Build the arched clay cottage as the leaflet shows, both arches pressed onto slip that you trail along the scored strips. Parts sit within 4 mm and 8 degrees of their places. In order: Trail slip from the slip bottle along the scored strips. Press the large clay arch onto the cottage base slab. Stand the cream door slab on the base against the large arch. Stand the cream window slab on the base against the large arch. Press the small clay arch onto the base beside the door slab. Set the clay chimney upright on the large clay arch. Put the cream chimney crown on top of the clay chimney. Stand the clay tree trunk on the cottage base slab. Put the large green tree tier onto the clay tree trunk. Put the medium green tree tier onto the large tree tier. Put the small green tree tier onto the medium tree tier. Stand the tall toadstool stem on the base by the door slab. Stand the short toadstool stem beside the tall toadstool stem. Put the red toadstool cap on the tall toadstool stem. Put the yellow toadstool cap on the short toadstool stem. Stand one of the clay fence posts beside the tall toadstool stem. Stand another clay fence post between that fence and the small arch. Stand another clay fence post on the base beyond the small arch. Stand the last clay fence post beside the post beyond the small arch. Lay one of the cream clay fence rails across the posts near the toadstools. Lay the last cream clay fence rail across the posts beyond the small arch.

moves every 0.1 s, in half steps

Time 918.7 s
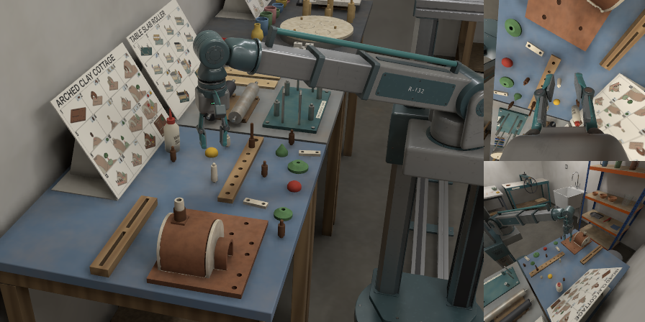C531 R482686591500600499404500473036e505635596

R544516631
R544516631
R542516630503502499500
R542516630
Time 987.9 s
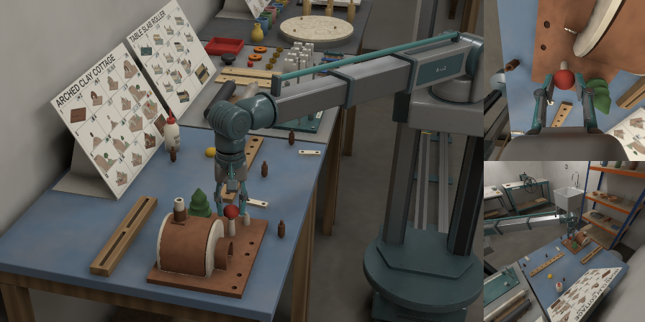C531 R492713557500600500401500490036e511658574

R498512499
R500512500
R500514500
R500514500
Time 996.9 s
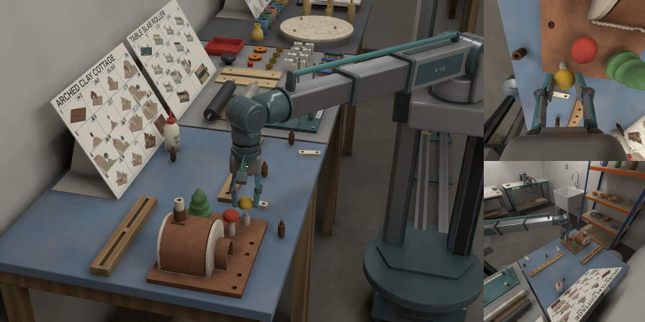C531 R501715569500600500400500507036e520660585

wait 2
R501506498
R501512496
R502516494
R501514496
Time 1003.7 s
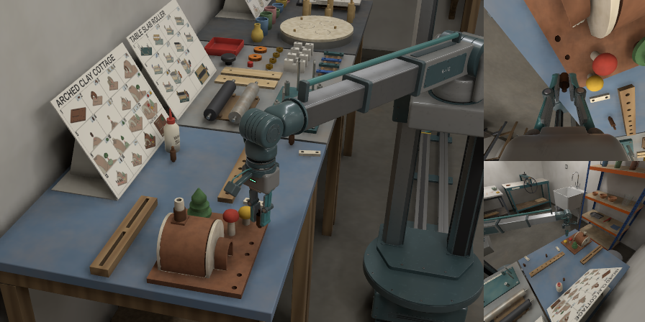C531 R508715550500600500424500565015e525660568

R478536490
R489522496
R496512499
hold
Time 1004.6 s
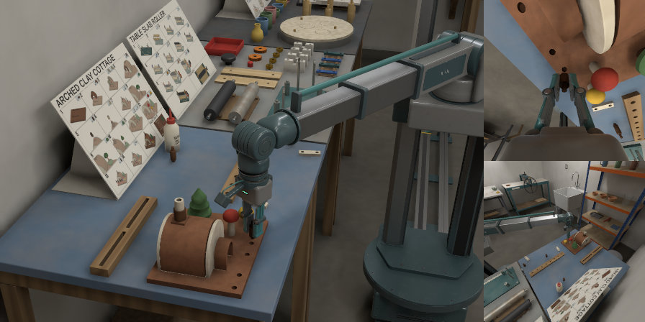C531 R505721549500600500428500569015e522665566

R496514499
R498512499
R498510499
R498510499
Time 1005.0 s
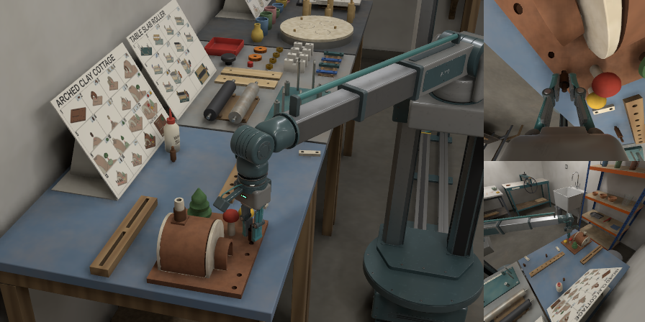C531 R504723548500600500428500569015e522667566

R500512500
R500514500
R500514500
R500510500
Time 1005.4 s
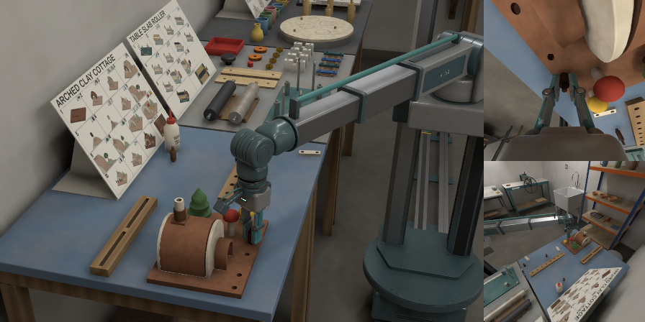C531 R504725548500600500428500569015e522669566

hold
hold
R500502500500500500511
hold
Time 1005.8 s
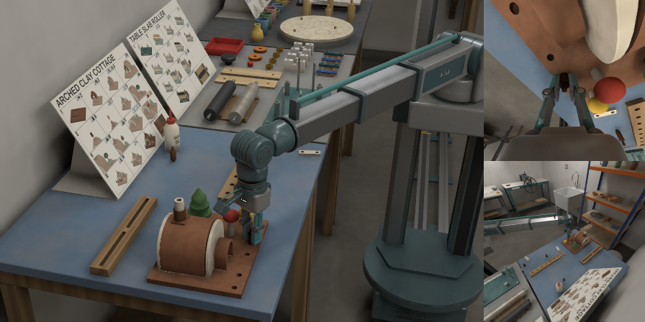C531 R504725548500600500428500569015e522669566

hold
R500502500
hold
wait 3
R500474500
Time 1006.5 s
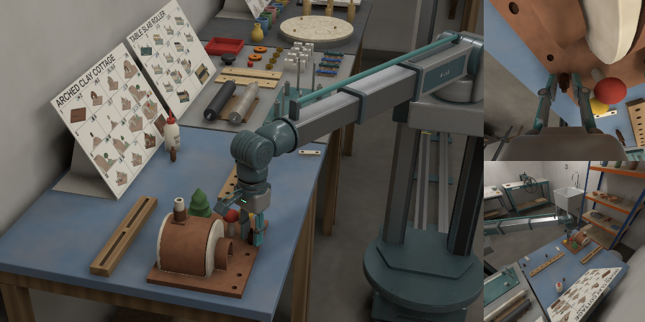C531 R504726548500600500428500569026e522670566

R499446502
R501418509
R504408523500500500509
R507420554
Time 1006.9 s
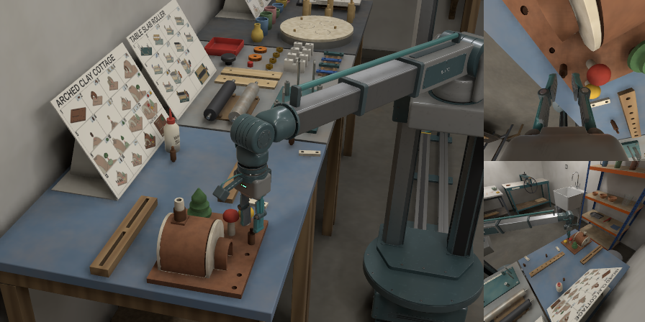C531 R504715550500600500427500569026e522660567

R511436588500502500500
R513460616
R516476631
R516490637
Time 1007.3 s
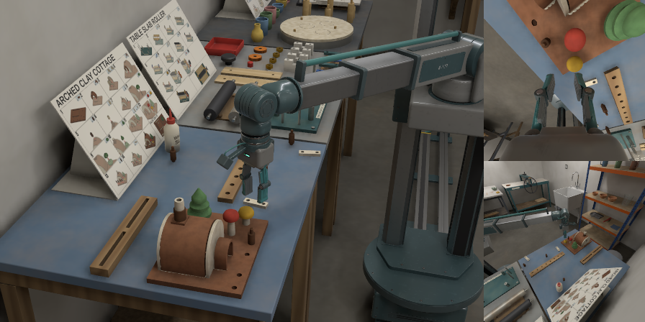C531 R506706567500600500428500569035e525652583

R516496637
R516498637500502500500
R516498637
R517498635
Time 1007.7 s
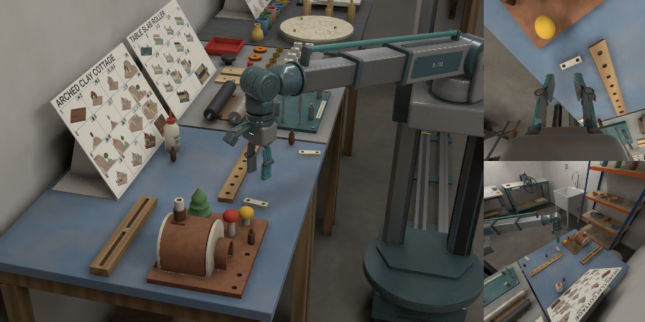C531 R509705590500600499429501570035e529652605

R516500637
R517506635502502501500
R516516631
R514530613
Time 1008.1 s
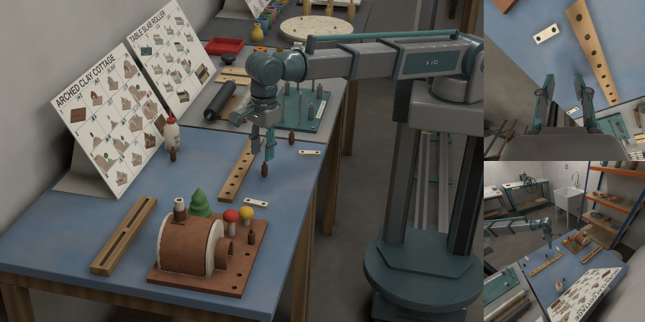C531 R512706613500600499429500571035e533653626

R510542590
R506546556
R504540529
R500526511
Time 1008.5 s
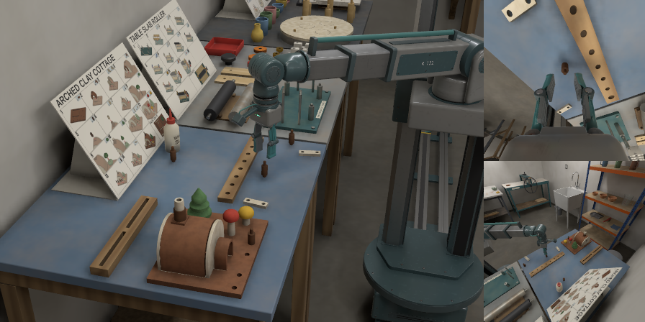C531 R513713625500600500429500571035e535659637

hold
R500504500
hold
hold
R502516501
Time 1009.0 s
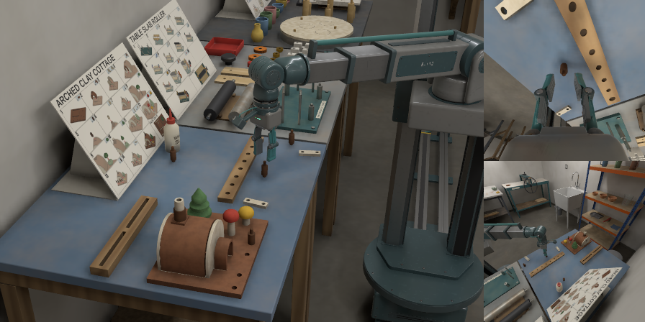C531 R513715625500600500429500571035e535661637

R502534501
R502550501
R500556500
R500550500
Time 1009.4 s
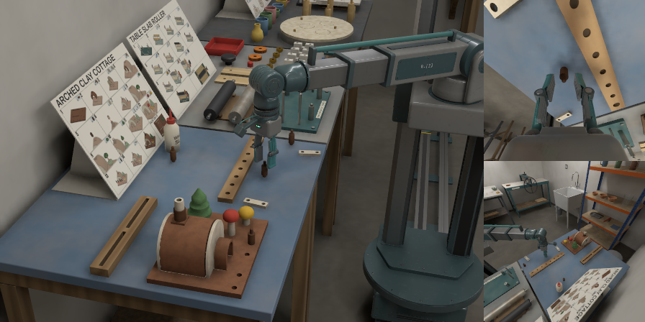C531 R514722626500600500429500571035e536667637

R500536500
R500522500
hold
hold
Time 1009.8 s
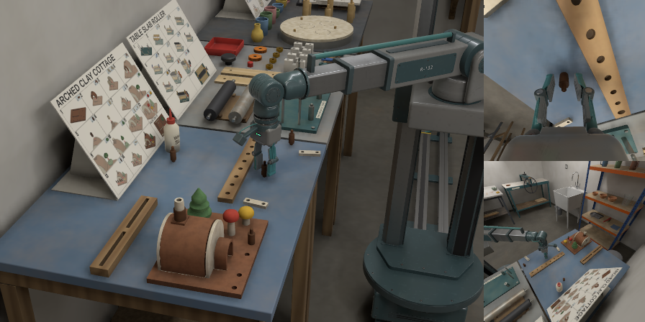C531 R514727626500600500429500571035e536671637

R500500500500500500465
hold
hold
hold
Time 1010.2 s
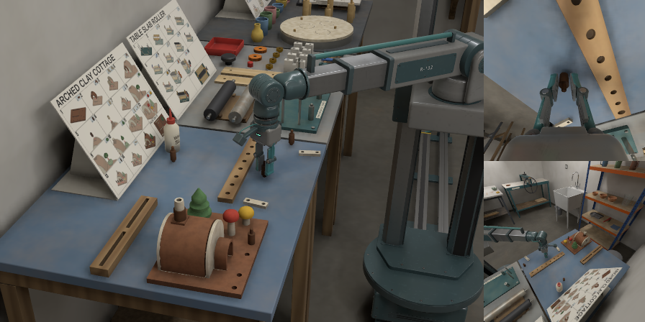C531 R514727626500600500429500571016e536671637

hold
hold
hold
hold
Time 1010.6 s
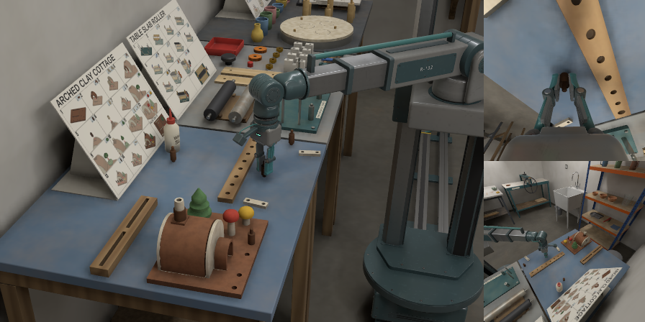C531 R514727626500600500429500571015e536671637

R500476496
R498450489
R496424466500502500500
R493414441500504500500
